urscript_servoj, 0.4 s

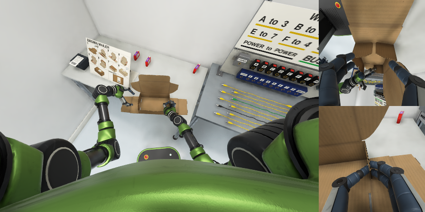R joints -15 -18 92 61 -18 43, 513 -128 821, 84 -18 -52, -20 -98 2, 0, tips 0 -12 143, 12 2 144, -12 2 147. L joints 13 7 89 47 -71 164, 536 167 889, -12 -59 -79, 98 -21 0, 78, tips 0 48 146, 12 -47 146, -12 -47 147. Torso joints 695. Base. Camera 91 -4 1678, 42 -4 -91, -8 -100 0
servoj([-0.2689, -0.3089, 1.5981, 1.0693, -0.3092, 0.7560]) # right
rq_move(255) # right
set_thumb([0.000, -0.012, 0.143]) # right
set_index([0.012, 0.002, 0.144]) # right
set_middle([-0.012, 0.002, 0.147]) # right
servoj([0.2201, 0.1136, 1.5617, 0.8202, -1.2379, 2.8547]) # left
rq_move(97) # left
set_thumb([0.000, 0.048, 0.146]) # left
set_index([0.012, -0.047, 0.146]) # left
set_middle([-0.012, -0.047, 0.147]) # left
set_torso([0.695])
set_base([0.000, 0.000, 0.0000])

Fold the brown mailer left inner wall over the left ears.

servoj([-0.2837, -0.3059, 1.5670, 1.2114, -0.2716, 0.6140]) # right
set_thumb([0.000, 0.009, 0.131]) # right
set_index([0.012, -0.012, 0.136]) # right
set_middle([-0.012, -0.020, 0.134]) # right
servoj([0.2329, -0.0867, 1.7973, 0.7627, -1.1732, 2.5049]) # left
rq_move(133) # left
set_thumb([0.000, 0.039, 0.146]) # left
set_index([0.012, -0.038, 0.146]) # left
set_middle([-0.012, -0.038, 0.147]) # left
set_base([0.000, 0.000, 0.0003])
